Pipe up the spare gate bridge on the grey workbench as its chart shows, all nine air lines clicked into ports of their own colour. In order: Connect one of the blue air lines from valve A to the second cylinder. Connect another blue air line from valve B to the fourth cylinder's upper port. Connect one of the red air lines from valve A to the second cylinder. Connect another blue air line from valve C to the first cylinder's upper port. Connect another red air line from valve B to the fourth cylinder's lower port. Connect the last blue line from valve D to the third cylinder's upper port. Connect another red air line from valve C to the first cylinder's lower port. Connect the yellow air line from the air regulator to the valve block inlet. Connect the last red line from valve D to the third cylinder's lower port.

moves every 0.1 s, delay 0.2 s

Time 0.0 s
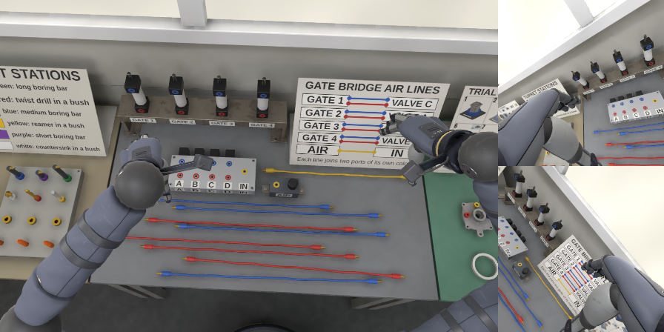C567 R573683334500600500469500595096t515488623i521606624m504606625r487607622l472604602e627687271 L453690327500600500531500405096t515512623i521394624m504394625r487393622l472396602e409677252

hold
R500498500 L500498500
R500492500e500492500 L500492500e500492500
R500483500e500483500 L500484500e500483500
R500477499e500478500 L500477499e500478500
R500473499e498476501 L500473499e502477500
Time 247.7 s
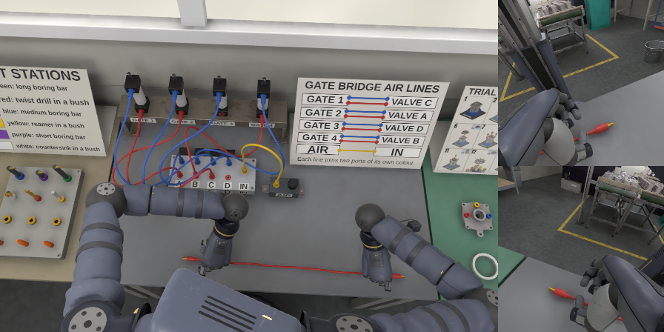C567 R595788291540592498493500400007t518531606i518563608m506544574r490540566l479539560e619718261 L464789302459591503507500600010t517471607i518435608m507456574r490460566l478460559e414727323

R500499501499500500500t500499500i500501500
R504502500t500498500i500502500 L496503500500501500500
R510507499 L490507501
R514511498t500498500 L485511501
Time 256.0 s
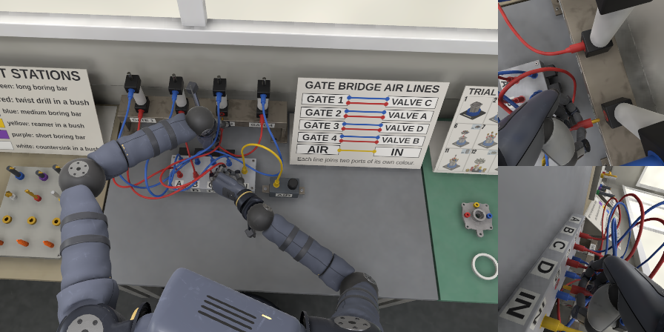C567 R481780367504542591400494507002t517535606i520557608m506546562r490543555l478542551e567765276 L479770397565566539571429502002t517466606i518443608m507454562r490456555l478458550e408703328

R501506499 L498499507
R500505499 L499500506
R500504500 L501500504
R500504500 L501500504
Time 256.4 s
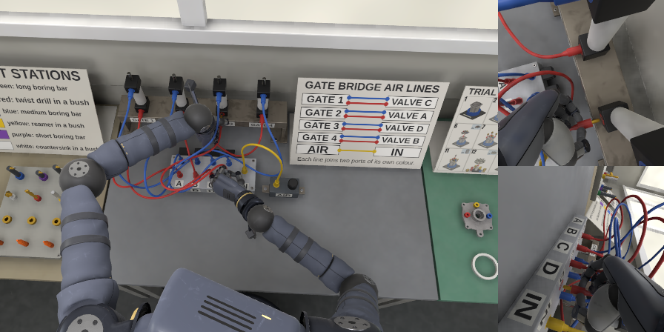C567 R481782367504542591400494507002t517535606i520557608m506546562r490543555l478542551e567765275 L478770399565565539570429503002t517466606i518443608m507455563r490457556l478458551e408703328

R500504500 L501499504
R500504499 L501499504
Rt502511495i500489494 L500500503500500500500
R501502500 Lt502488494i502512493
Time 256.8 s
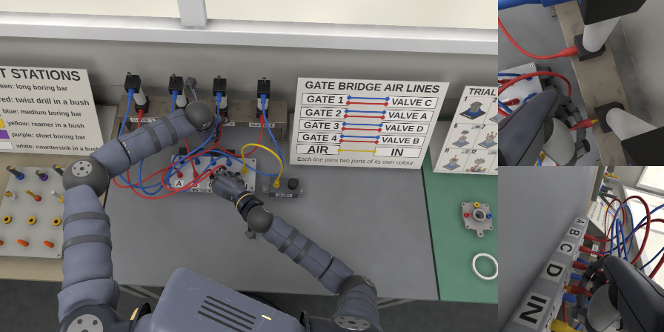C567 R481783367504542591400494507002t517535606i520557608m506546562r490543555l478542551e567766275 L478770400565565539570428503002t517465606i518443608m507455563r490457556l478458551e409704328

R501502501t502513493i502487493m500499500 Lt503486493i503514492
Rt502510495i502490495 Lt503484491i503515490
Rt503513493i503488493 Lt503481489i504518488
R501504501t503515492i502485491 L500499505t504479488i504519487
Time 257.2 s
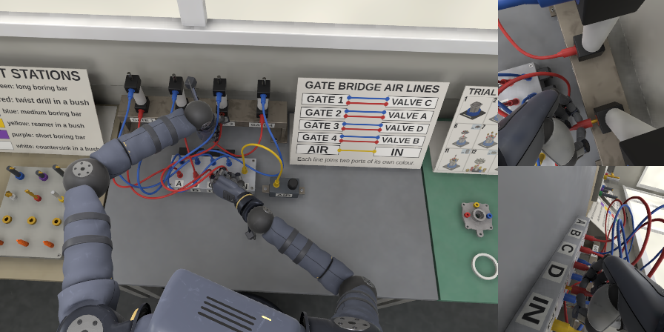C567 R481783366504542591400494507001t516535606i519557608m506545563r490543555l478542551e567766274 L478770401565565539570428503001t516465606i518443608m507455563r490457556l478458551e410704328

R502508501t503517490i503484490 L500497509
R503511500t504519489i504482489 L500496511
R503511500t504521487i504481487 L501497511
R503512500 L501496512
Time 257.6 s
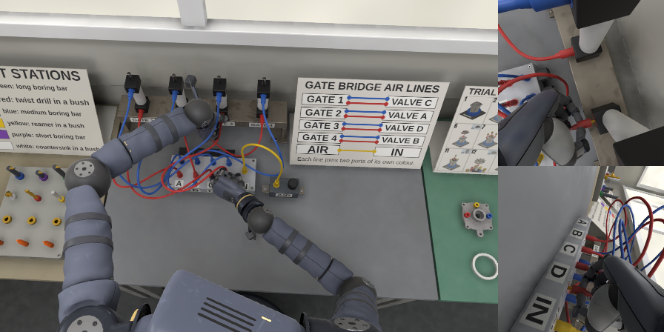C567 R481785366504542591400494507001t516535606i519557608m506545562r490543555l478542551e567766274 L478770402565565539570429503001t516465606i519443608m507455563r490457556l478458551e411704329

R504512500 L501496512
R504513501 L501497512
R504513502 L502497511
R503511503 L502498510
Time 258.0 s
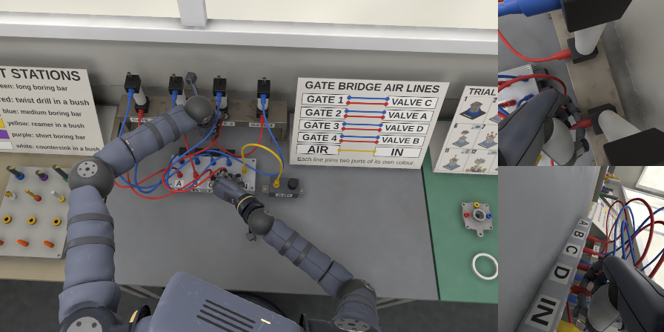C567 R482785366503541591400493507001t515536606i518558608m506545562r490543555l478542551e567766273 L478769404565565539570429504000t516464606i518442608m507455563r490457556l478458551e413704329

R503509504 L503499510
R503510503 L502499510
R502510502 L501499511
R501508502 L500499509
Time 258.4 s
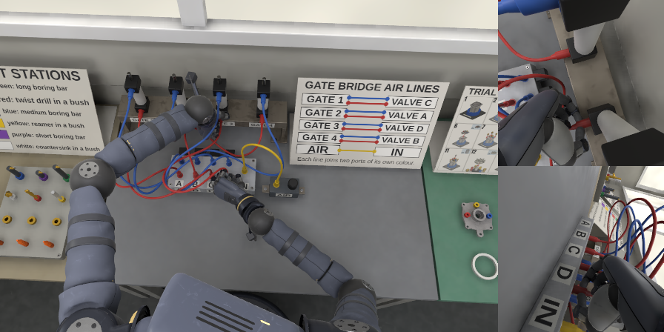C567 R482786366504541591400493507001t515536606i518558608m506545562r490543555l478542551e566766273 L479769404565565539570429504000t515464606i518442608m507455563r490457556l478458551e413704329

R501504502 L500499505
R501501502 L500500502
R500498502 L500501499
R500497502 L500501498
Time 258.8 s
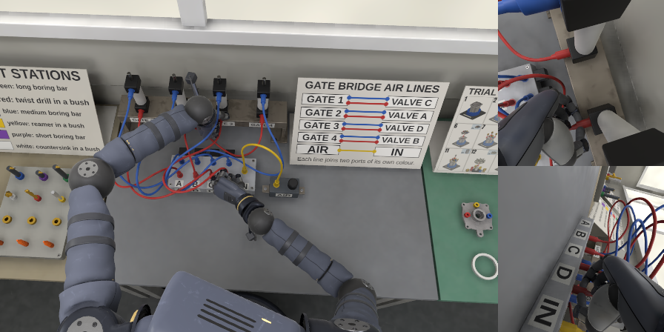C567 R482786366504542591400494507001t516536606i518558608m506545562r490543555l478542551e566766273 L479769404565565539570428504000t516464606i518442608m507455563r490457556l478458551e413704329

hold
Lt503484491i503516490
R500498501 Lt502488493i502513492m500499499r500499499l500499499
Lt502491495i502510495
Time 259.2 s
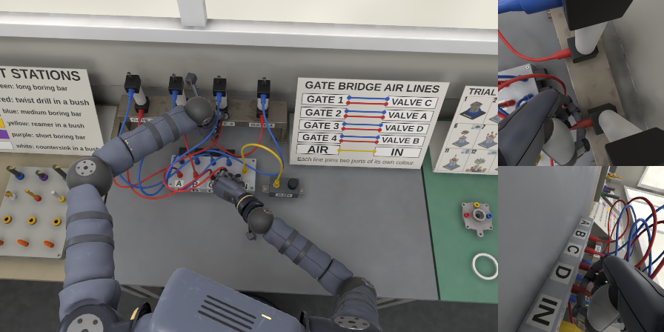C567 R482786367504542590400494507001t517535606i518557608m506545562r490543555l478542551e567766274 L478770403565565539570428503001t517464606i519442608m507455563r490457556l478458551e411704329

L500500500t501490495i500511494
Lt500488493i499513492r499500500l500500501
Lt501490495i501511494
Lm500501501
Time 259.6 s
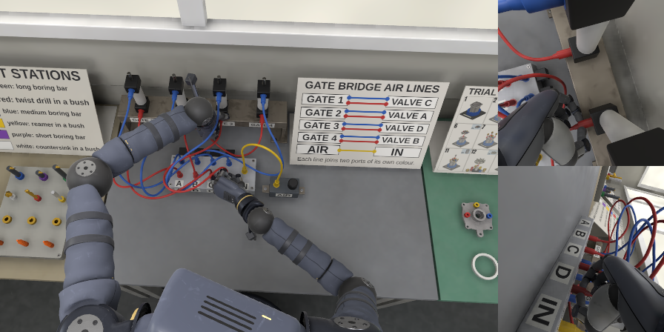C567 R482786367504542591400494507001t517535606i518557608m506545562r490543555l478542551e567766274 L478770403565565539570428503002t517465606i518442608m507454562r490456555l478457550e411704329

Lt501488494i500512493
Lt502486492i501514491
Lt501490495i501511494l501500500
R500500500 Lt502490495
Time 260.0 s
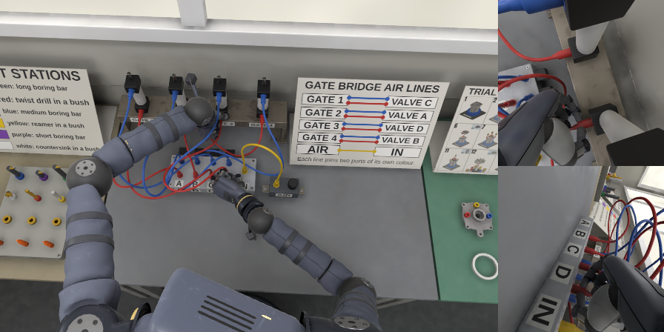C567 R482786367504542591400494507001t517535606i518557608m506545562r490543555l478542551e567766274 L478770403565565539570428503001t517465606i518443608m507455563r489456556l478458551e411704329

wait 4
Rt503518489i504483489m500500501r500499501l501499501 Lt502492496i502509495m500500501r500501501l501501501
Rt502509495i502492495m500499505r500499502l501497503 Lt501497498i501503498m500501505r501502504l501502503
Rt501499500i500502499m500501508r500496506l501497507 Lt501502500i500497499m500501506r500502506l501501505
Rt500496501i499505500m500499509r500498509l501498507 Lt500503501i499495500m500502508r500502505l501502505
Rt500496501i499505500m500499507l500499506 Li499495500m499500507r500501503l500501504
Ri499504500l500500504 Lt500502500i499497500r500500502l500501503
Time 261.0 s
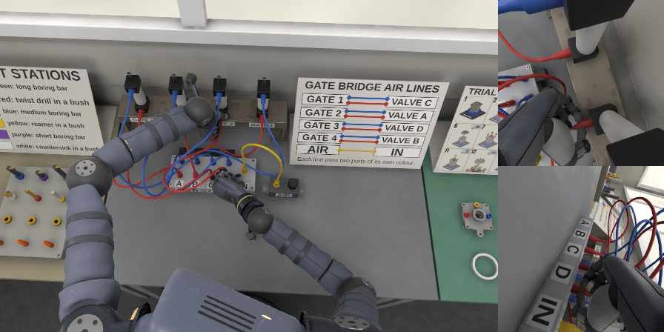C567 R482786367504542591400494507002t517535606i519558608m507544567r490541558l479539554e567766274 L478770403565565539570428503003t517466606i519441608m507456567r490458559l479459554e411704329

Rt500499500i500501500r500500502l500500503 Li500499499m500500502r500500502l500501504
Rt500500499l500501502 Lt500500499m500500501r500500502l500500504
R499497495i500499500 L494494496i500501500r500500502l500500504
R499493487 L484484490
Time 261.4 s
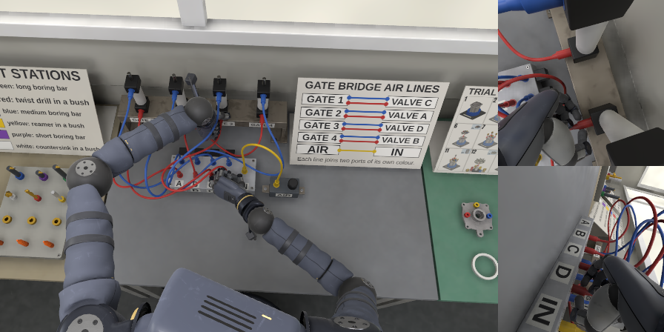C567 R482786367504542591400494507007t517531607i518563608m507543574r490540566l479539560e567766274 L478770403565565539570428503008t517469607i518436608m506457574r490459563l479461558e411704329

R499490480 L475474486r500501501l501500500
R498490475 L472466483r500501501
R498492472l500500499 L476461483l500500498
R498493471 L484456485
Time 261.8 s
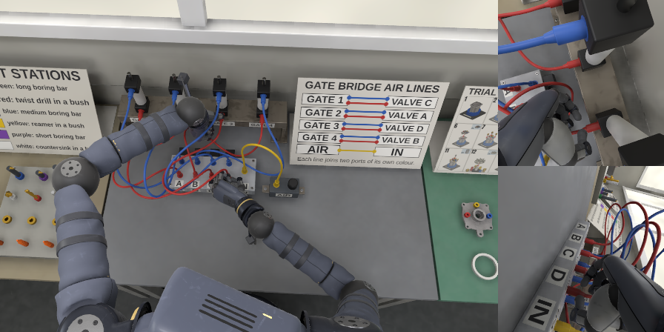C567 R482784362504542591400494507007t517531606i518563608m507543574r490540566l479539561e568767271 L472763399565565539570429503007t517469606i518437608m506457574r490459565l479461562e403700327

R499492470 L491453487l500500499
R499492470l500500499 L496452488
R499493469 L494454484
R500494469 L489459476
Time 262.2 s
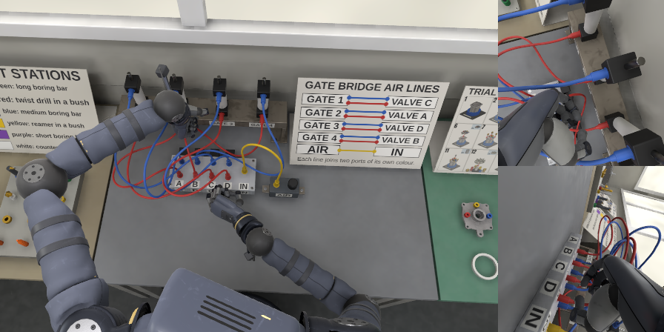C567 R481780349504542591400494507007t517531606i518563608m507543574r490540566l479539560e569769262 L464745393565565540570428503007t517469606i518437608m506457574r490460566l478461560e392691322

R501495469 L483468469
R502496469 L479476463
R503498470 L476482460e468492474
R504499471 L475484460e469492472
